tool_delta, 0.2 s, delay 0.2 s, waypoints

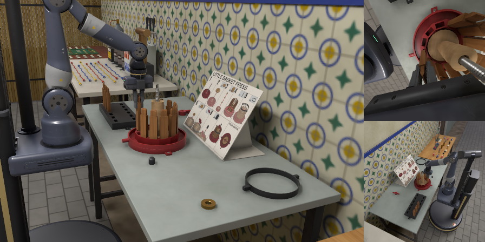R -169 407 1354, 0 100 0, 92 0 40, 13. Base. Camera 587, 1 33 94, 100 -3 0

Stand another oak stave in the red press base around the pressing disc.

R497502510500499499494 B500500500
